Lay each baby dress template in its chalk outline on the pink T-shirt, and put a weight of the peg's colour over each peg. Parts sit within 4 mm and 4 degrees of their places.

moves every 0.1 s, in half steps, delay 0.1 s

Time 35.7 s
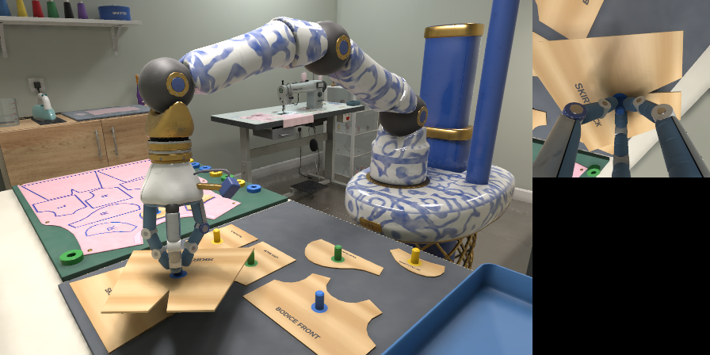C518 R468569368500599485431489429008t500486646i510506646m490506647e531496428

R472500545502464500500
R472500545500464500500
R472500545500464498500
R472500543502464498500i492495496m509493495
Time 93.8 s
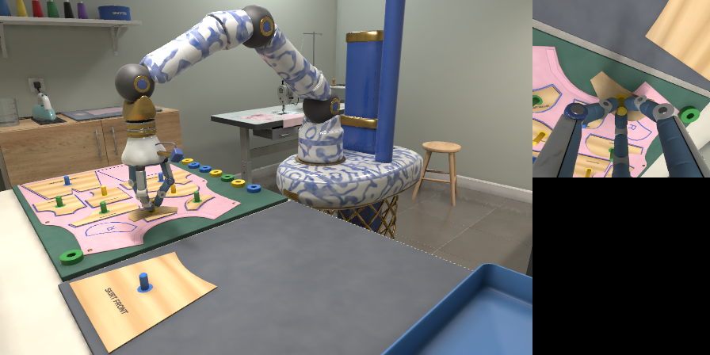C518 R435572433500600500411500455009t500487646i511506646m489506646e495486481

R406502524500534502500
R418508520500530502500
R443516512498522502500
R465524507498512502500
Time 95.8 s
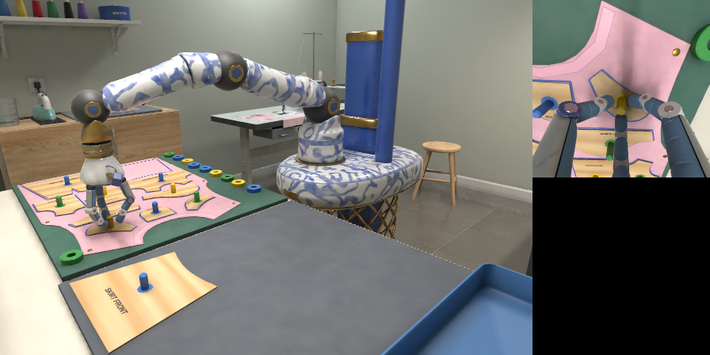C518 R413583439500600500402500479024t500480646i518510647m483510646e482506481

R510456484498496502500
R523452466499490504500
R539462446499486504500
R548480430497482507500
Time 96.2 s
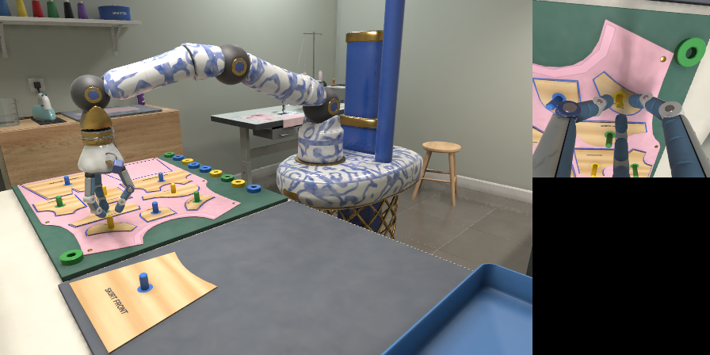C518 R416574434498600499403498475025t500479646i518510647m482510646e486501479

R553492423495480507500
R557496421495480507500
R555500421495480507500
R555500421495480507500
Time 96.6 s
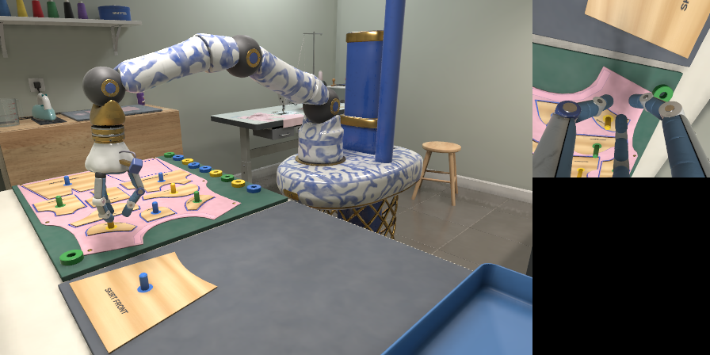C518 R428572417493600495408492461025t500479646i518510647m482510646e494498472

R555498419495480507500
R555500419495480507500
R553500421493480507500
R553500421493480505500
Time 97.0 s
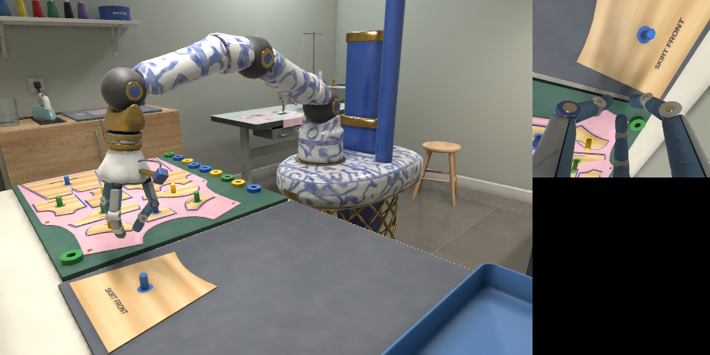C518 R439572399489599490416485448025t500479646i518510647m482510646e500500465

R550504428495482505500
R543512437495484505500
R530518457494490503500
R515524478496494501500
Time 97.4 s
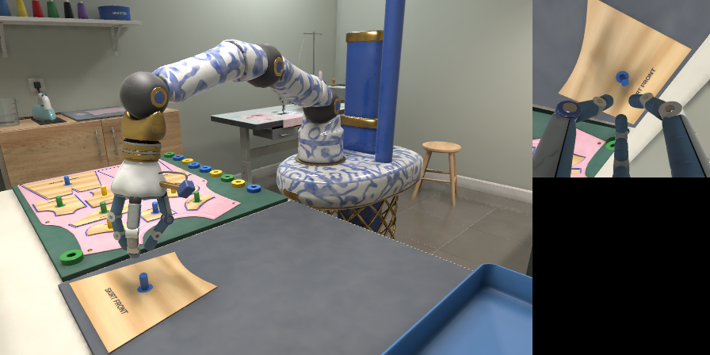C518 R449574384487598485424480438025t500479646i518510647m482510646e504505460

R505516491
R502506498
hold
hold
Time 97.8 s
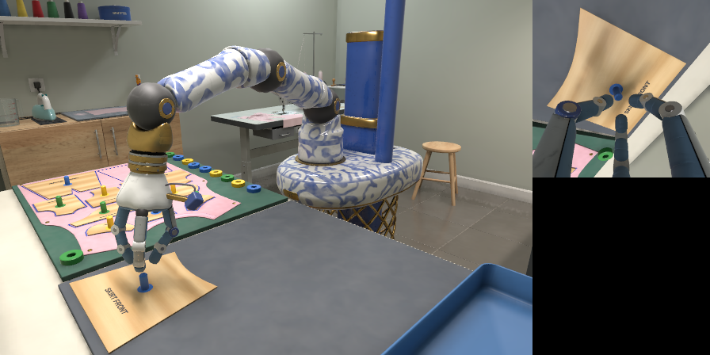C518 R450577382487598483425479437025t500479646i518510647m482510646e504506459

R500526500
R500550500500502498500t500502500i497499500m502499500
R498544500t500504500i495498500m504498500
R498522500500500500500t500504500
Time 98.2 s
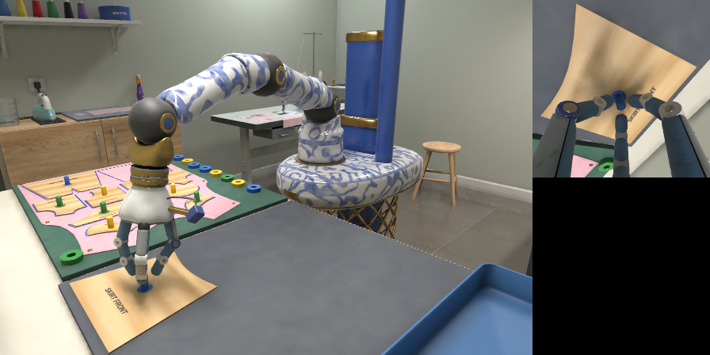C518 R450585382488598483424480438022t500481646i516509647m484510646e503509459

Rt500504500i495497500m504498500
Rt500504500i495497500m504498500
Rt500504500i495497500m504498500
Rt500504500i497498499m504497500
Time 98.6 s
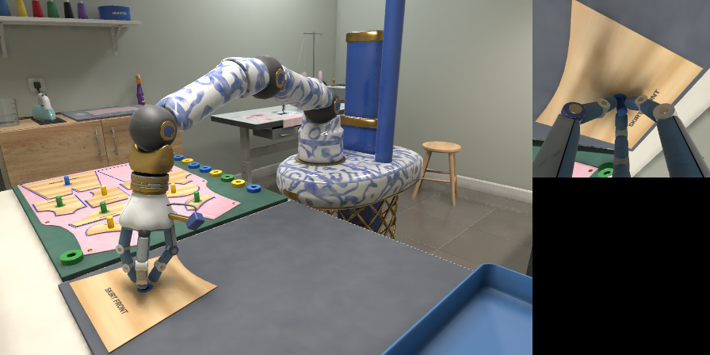C518 R450586382488598483424480438012t500486646i512507647m487508647e503509458

R500500500t500501500m501499500
Rt500503498i494496496m505497497
R500496500t500506496i490494494m509495494
R500478500t500507496i489494494m510494494
R499456504
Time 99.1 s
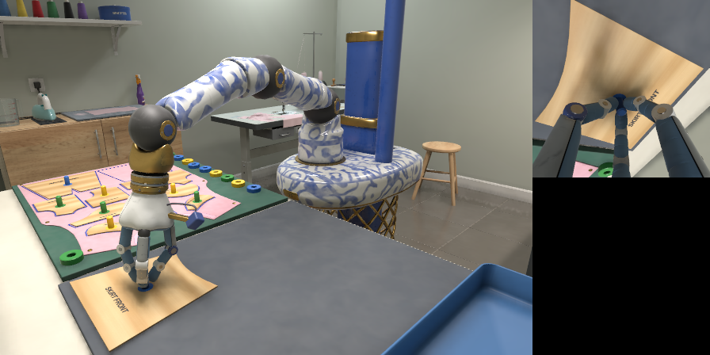C518 R450584382488598484424480438009t500487646i510506646m489507646e504509459

R494438515500504500500m509495495
R491430532500508500500
R480440559500516500500
R470458587500524500500
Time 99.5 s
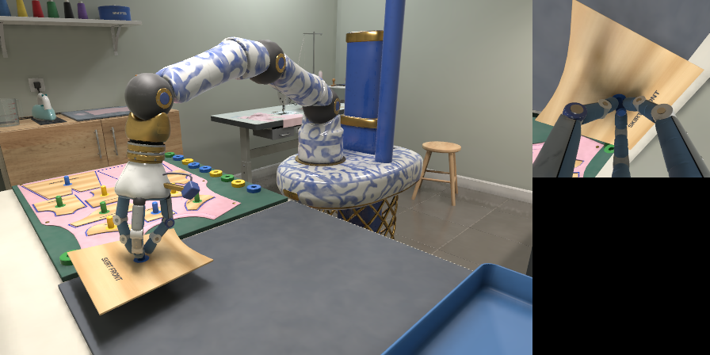C518 R448570389486598484421480443009t500487646i510505646m488506646e505497464

R464478600500526498500
R463492605500526498500
R463498605502528500500
R463498607502528500500
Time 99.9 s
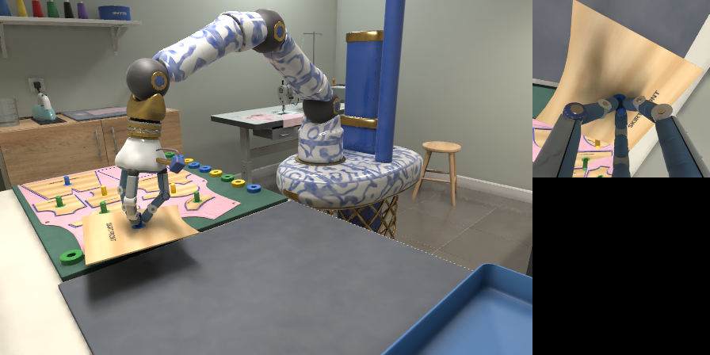C518 R440568411484598487411480460009t500487646i510506646m488506646e505482475

R465500604502528500500
R463500605502528500500
R463498603500526500500
R463498605500526500500
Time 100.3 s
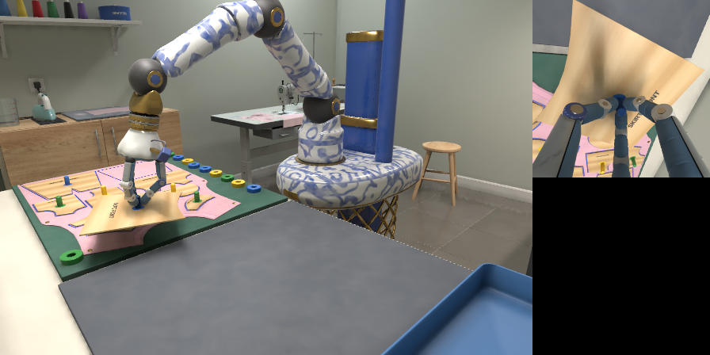C518 R432568434481598490404480479009t500487646i510506646m488506646e505475485

R465498604502528500500
R465498602502528500500
R465500602500528500500
R463500605500528500500
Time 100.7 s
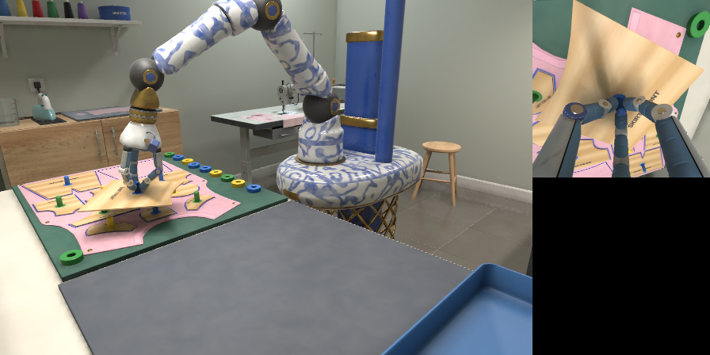C518 R424568457480598494402480500009t500487646i510506646m488506646e503471492

R463498603502526500500i491496496
R463498603502526500500
R465500602500528500500
R465498604500528500500
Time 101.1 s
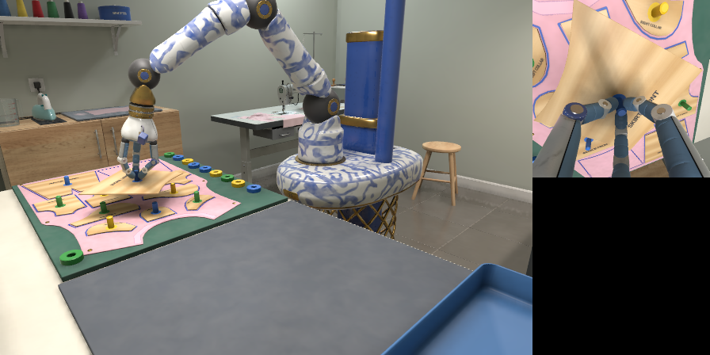C518 R416568480480598499404480520009t500487646i510506647m488506646e500470499

R465498602502526500500
R463498603502526500500
R463500603500528500500
R463500603500528502500
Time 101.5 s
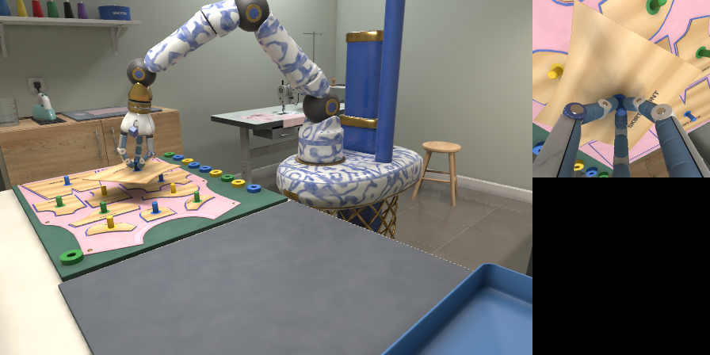C518 R408568503480598503410481539009t500487646i510506647m488506646e495472505

R463498603500528502500
R463498603500526500500
R463500605502526500500
R463500603502528502500
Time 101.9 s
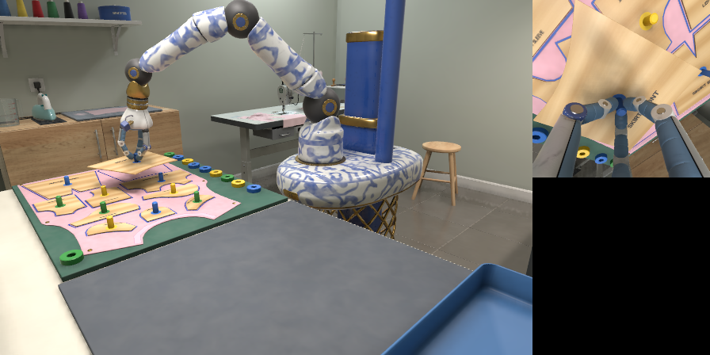C518 R400568526482598507420481557009t500487646i510506647m488506646e487476512

R464498600500528502500
R464500600500526502500
R467506590500522500500
R473514575502520500500
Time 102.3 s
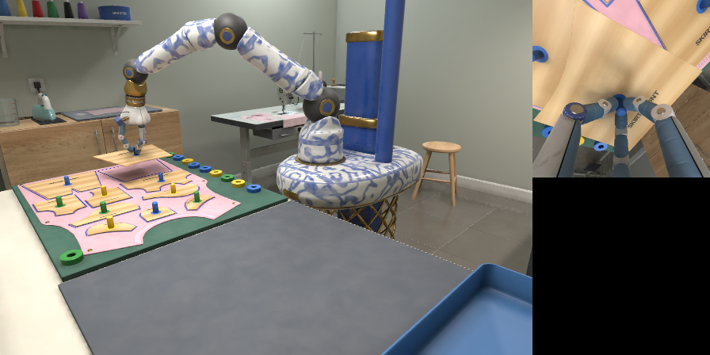C518 R393569548483598510432481571009t500487646i510506647m488506646e479484520

R483524549502514502500
R491528524
R497518508
hold
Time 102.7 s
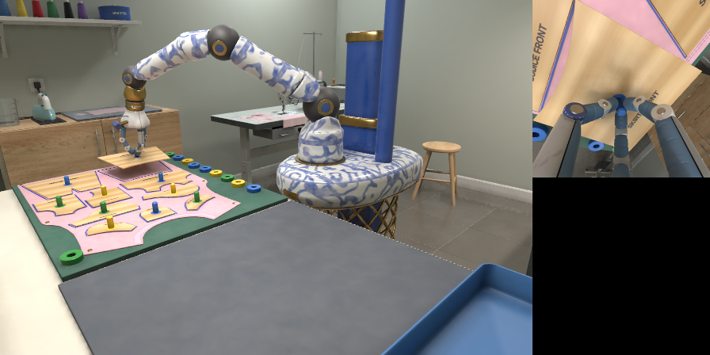C518 R390574555484598512437480575009t500487646i510506647m488506646e476489523

hold
R500498498
R500502498
R500514498
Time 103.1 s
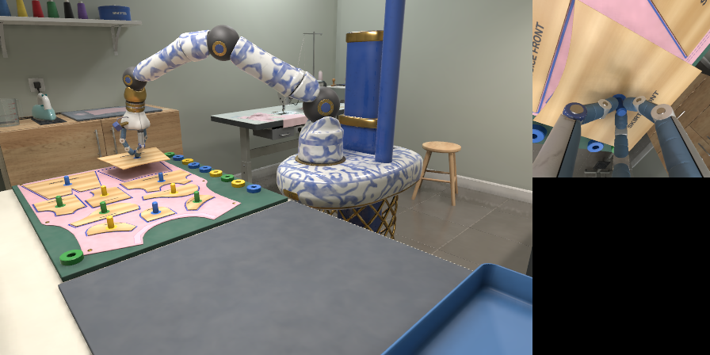C518 R390574555483598512437480575009t500487646i510506647m488506646e476489523

R498530498500498500500
R498540498500496500500
R498542498t500505498i493496496m508497496
R500532498500498500500t500502499i498499499m503499499
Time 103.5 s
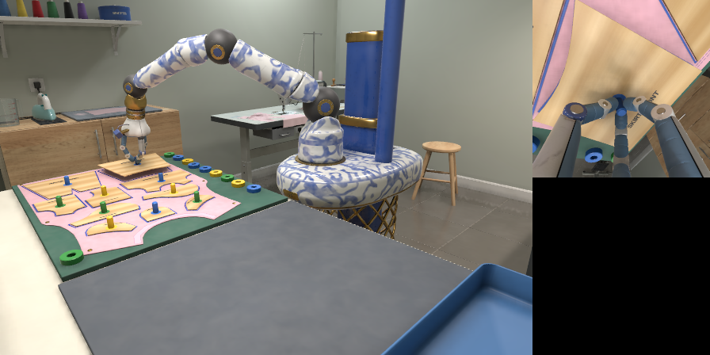C518 R390582554483598512436480574009t500487646i510506647m488507646e473492523

R500518500t500499500i501500500m499500500
R502506500t500499500i501501500m499500500
Rt500498500i501501500m498501500
Rt500497500i502501500m498501500
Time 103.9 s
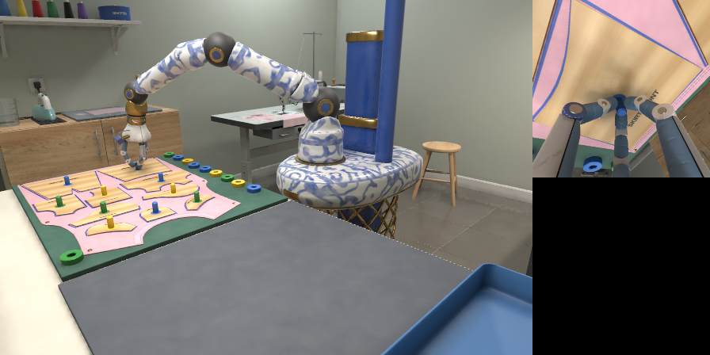C518 R390584554483598512435480574013t500485646i512507647m487508647e473493523

Rt500494500i506503500m495503500
R500500500i506504500
hold
R500492500t500497501i504503500m497502500
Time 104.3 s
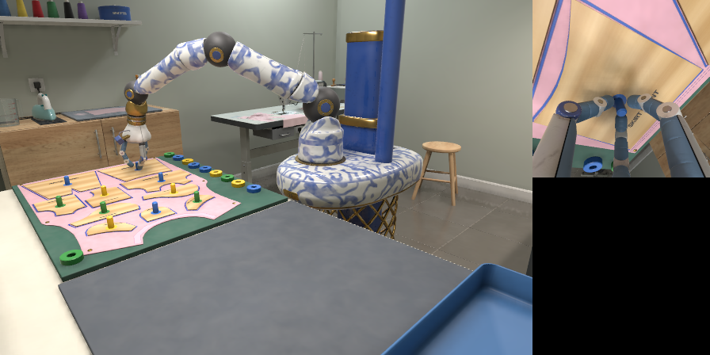C518 R390584554483598512435480574024t500479646i517510647m482510647e473493523

R500472500t500492501i507504500m493504500
R510456502498498500500t500487501i511506500m489507500
R531448506497494496500t500489500i510506500m490506500
R556454510497488492500
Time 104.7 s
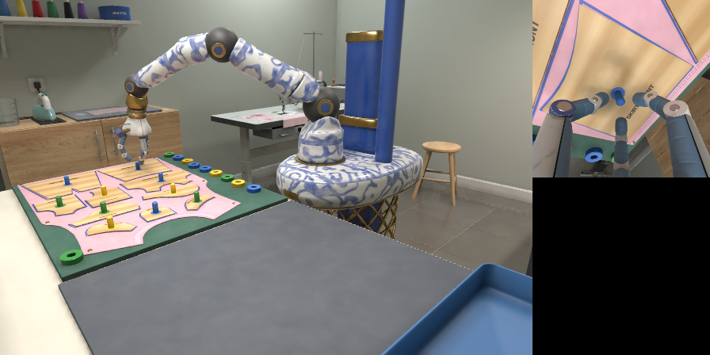C518 R393576555484598510434481572046t500468647i526515647m473516647e477487524

R581470514495482491500
R595486516494480489500
R600494520494478487500
R600500518494478487500
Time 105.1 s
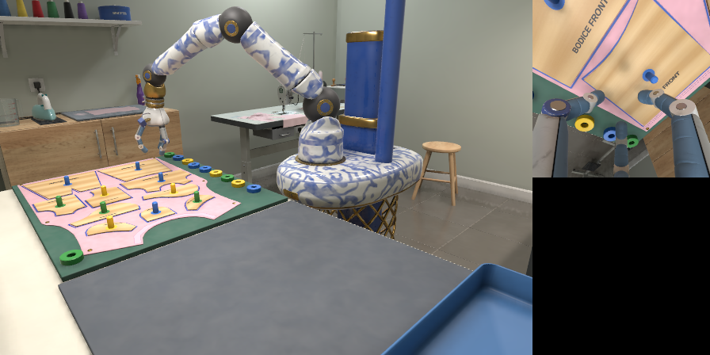C518 R412572558489599505422489562052t500466647i529517647m471517647e488474527

R602502517494478487500
R595504516496480486500
R583512514496482486500
R562522509498486488500
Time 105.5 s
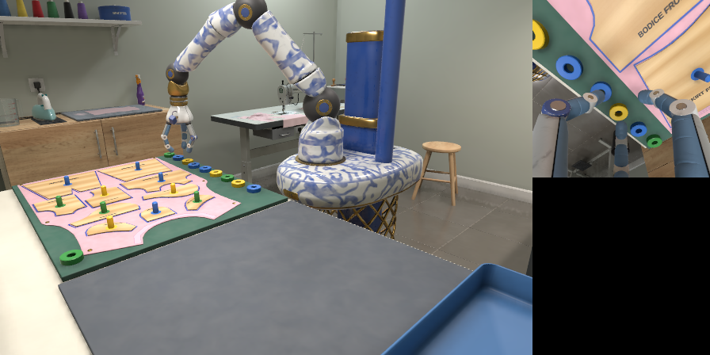C518 R433573561497600500413497549052t500466647i530517647m471517647e497467531

R535528507499492494500
R517526504
R504514501500500498500
hold
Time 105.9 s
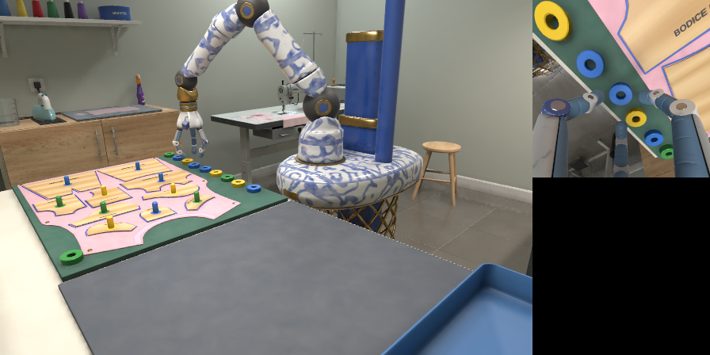C518 R438578561500600500411500546052t500466647i530517647m471517647e497467532

hold
hold
R500512500
R500526502
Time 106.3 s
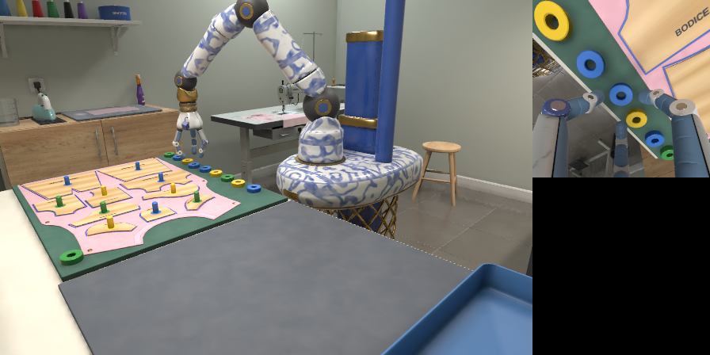C518 R437579561500600500411500546052t500466647i530517647m471517647e496467532

R500534502500500498500
R500536502t500503500i497498500m502498500
R500528500t500505500i495497500m504497500
R500516500t500505500m504497500
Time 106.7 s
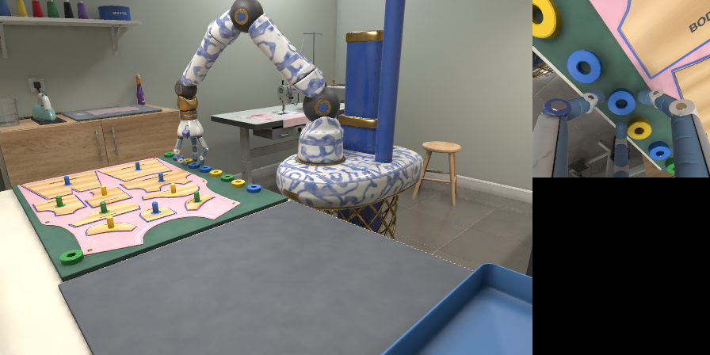C518 R437586562501600500411501546047t500468647i527516647m472516647e492470533

R500506500t500505500i495497500m505498500
Rt500505500i495497500m505498500
Rt500505500i495497500m505498500
Rt500500499i499499500m504497500
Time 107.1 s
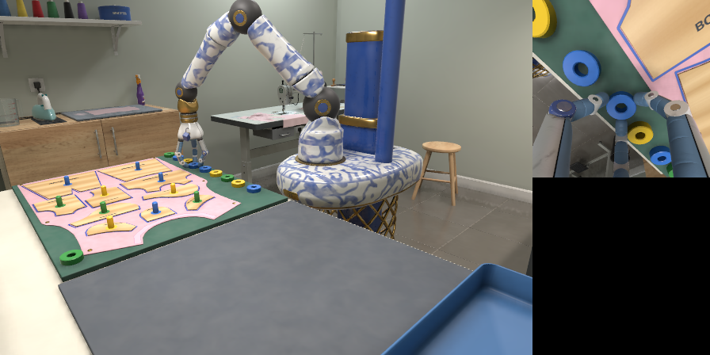C518 R437587562501600500411501546038t500473647i523514648m477514647e492471533

Rt500505498i493496497m506496498
Rt500510496i487492494m512493495
R500498498t500511496
R500482498m511494495
R496464499
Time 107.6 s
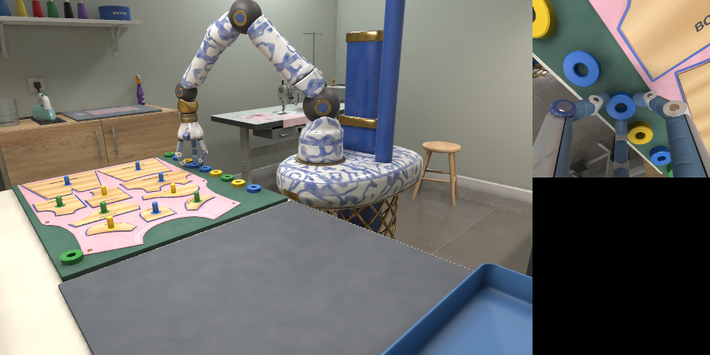C518 R437586562501600500411501546036t500474646i523513647m478513647e492470532

R479452497
R459450494i487492494m511493495
R434462490t500511496i485491493m513492494
R415480486t500513495i483490492m515491492
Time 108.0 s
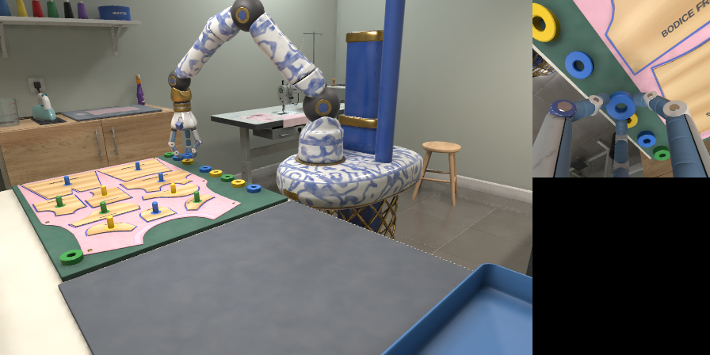C518 R429576560501600500411501546035t500474646i522513647m478513647e492471531

R405492486m516491492
R405498486
R405500484m515491493
R407500483
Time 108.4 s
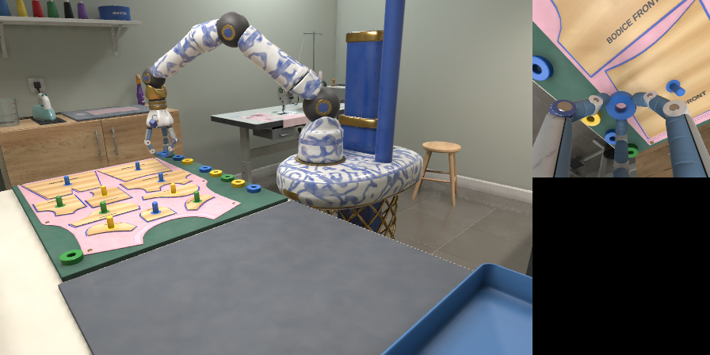C518 R408575557502600499411502546035t500474646i523513647m478513646e479484531

R415500486
R426502489
R444504490
R463506493
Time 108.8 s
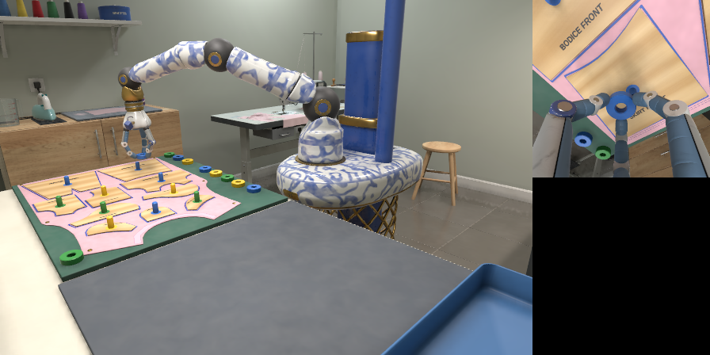C518 R393576555502600499411502546035t500474646i523513647m478513646e470500534

R481502497
hold
R498498500500498502500
hold
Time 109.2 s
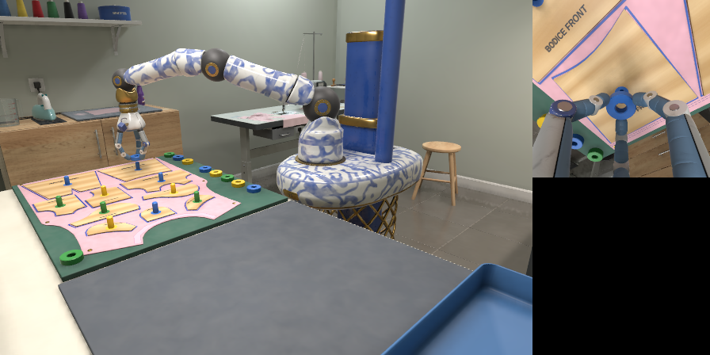C518 R390576554501600499411501546035t500474646i523513647m478513646e468504534

hold
R500504502
R500508502
R500512502
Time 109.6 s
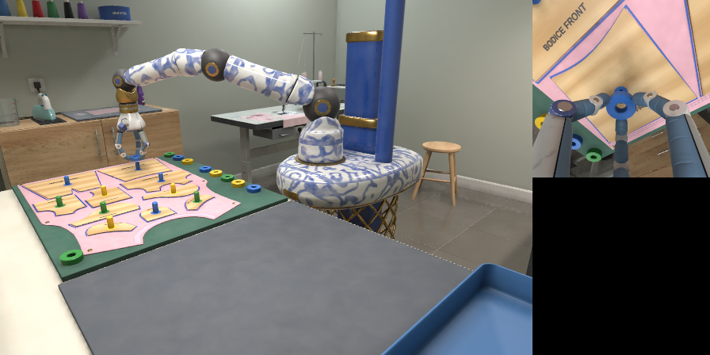C518 R390577555501600499411501546035t500474646i523513647m478513646e468504535

R502514500
R502518500
R500520500
R500522500i482491492m514490493
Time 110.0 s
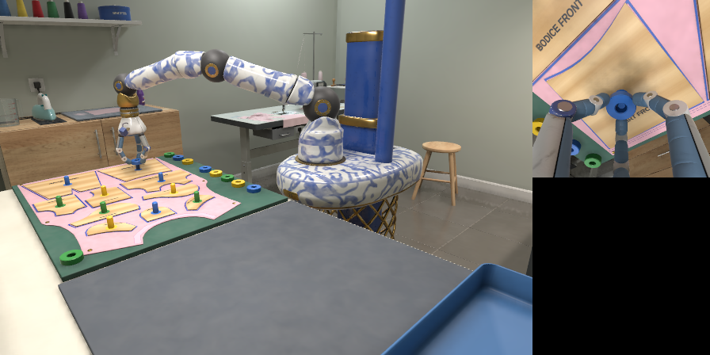C518 R390581555501600499411501546035t500474646i523513647m478513646e468505534

R500522500t500510496i486493494m511492495
R500518500t500503499i495498499m504497499
R500514500t500499500i501500500m500501500
R500508500t500499500i502500500m500501500
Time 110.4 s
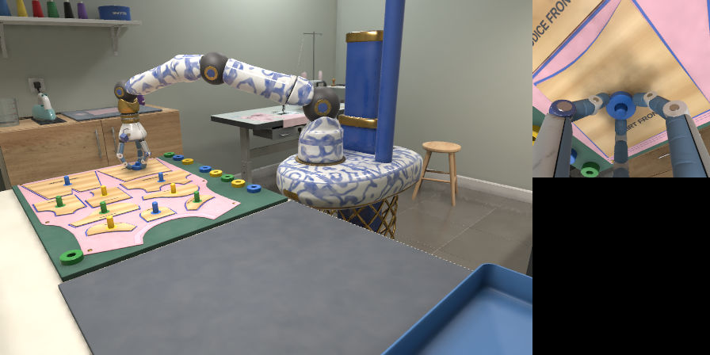C518 R390586555501600499411501546037t500473647i523513647m477513647e467506534

Rt500498500i502501500m499501500
Rt500498500i502501500m498501500
Rt500494500i505503500m495503500
Rt500495500
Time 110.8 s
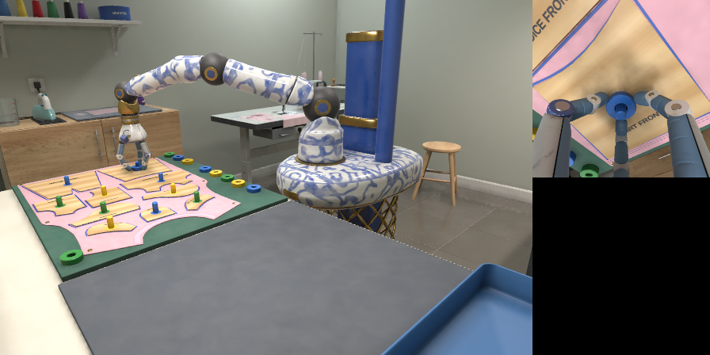C518 R390586555500600499411501546043t500470647i526514647m475515647e467507534

Rt500501500i501501500m499500500
R502486500t500498500i503502500m497501500
R502470500
R513458508500496500500t500497500
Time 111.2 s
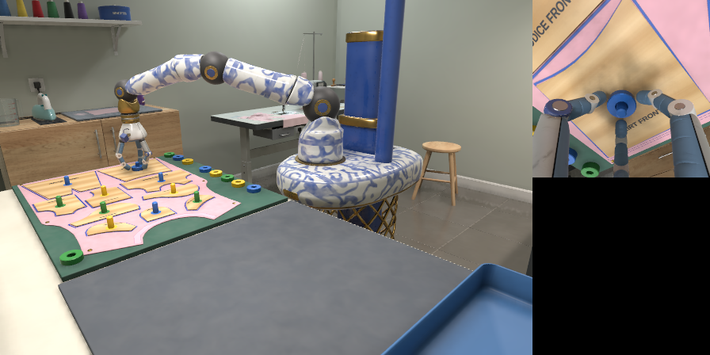C518 R390583555500600499411501546050t500467647i529517647m471516647e468505534

R531452518500492500500i501501500m499501500
R552460527500486500500
R570474536500482500500
R579488541500478500500
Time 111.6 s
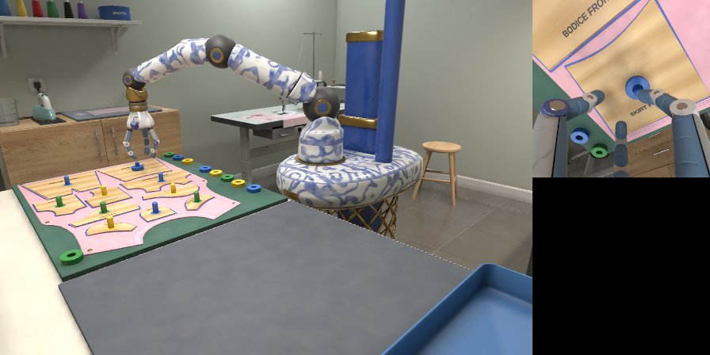C518 R401575560500600499407500537053t500466647i530517647m471517647e475490535

R581496545500478500500e548436507
R581500543500478500500e546446507
R581500541500476500500
R577502539500478500500
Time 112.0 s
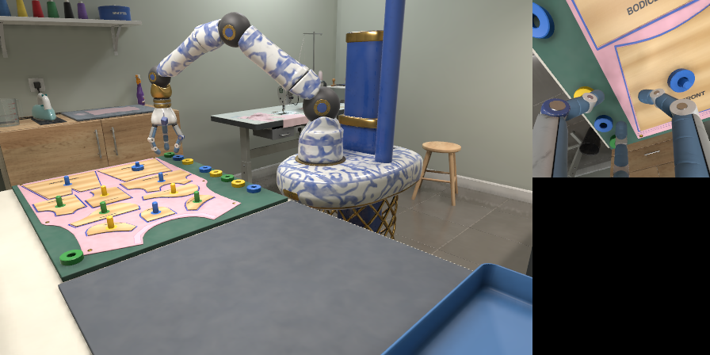C518 R418575569498600499402498519053t500465647i530517647m471517647e486477537

R565506533500482500500
R546514524500488500500
R527518516500492498500
R513514506
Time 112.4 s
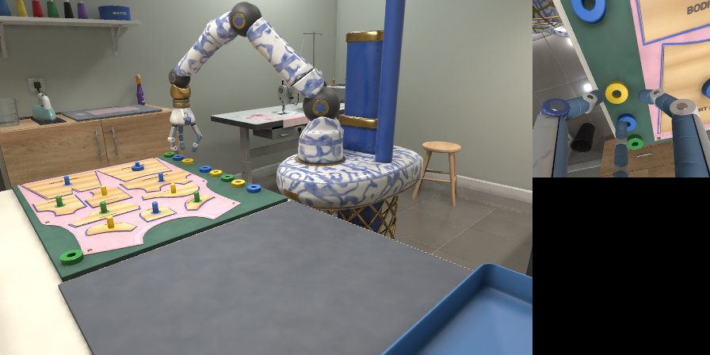C518 R429577575497600499400497509053t500465647i530517647m471517647e491472540

R504506501
hold
hold
R498528500
